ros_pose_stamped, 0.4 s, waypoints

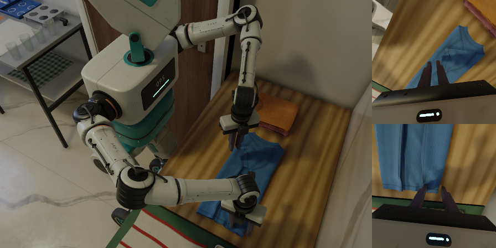R 573 -201 20, 8 0 -100, 100 1 8, 47. L 433 43 97, 0 0 -100, 70 72 0, 16. Base. Camera 607 -618 1013, -32 56 -77, 87 50 -1
right_pose: {position: {x: 0.5735, y: -0.2011, z: 0.0205}, orientation: {x: 0.702, y: 0.711, z: 0.029, w: 0.028}}
right_gripper: {position: 0.0467}
left_pose: {position: {x: 0.4332, y: 0.0434, z: 0.0967}, orientation: {x: 0.376, y: 0.927, z: -0.001, w: 0.001}}
left_gripper: {position: 0.0164}
base: {forward: 0.0000, left: 0.0000, turn_left: 0.000}

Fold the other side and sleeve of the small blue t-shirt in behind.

right_pose: {position: {x: 0.5742, y: -0.2013, z: 0.0342}, orientation: {x: 0.716, y: 0.697, z: 0.028, w: 0.030}}
right_gripper: {position: 0.0436}
left_pose: {position: {x: 0.4337, y: 0.0196, z: 0.0972}, orientation: {x: 0.351, y: 0.936, z: -0.010, w: 0.031}}
left_gripper: {position: 0.0194}
base: {forward: 0.0001, left: 0.0000, turn_left: 0.000}
